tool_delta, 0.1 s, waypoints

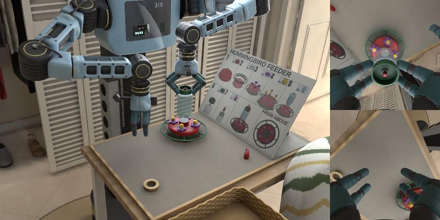R -72 603 1015, 0 100 0, 4 0 100, 62, tips 19 -39 122, 19 39 122, -19 39 122, -19 -39 122. L 81 530 1143, 0 100 0, -100 0 -1, 41, tips 19 29 113, 19 -28 113, -19 -30 114, -19 30 114. Base. Camera 711, 1 46 89, 100 -1 0

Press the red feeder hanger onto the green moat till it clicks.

R500500500500499499501t500499500i500500500m500500500r500499500 L500500498500500502499t500500500i500501500m500501499r500499499 B500500500
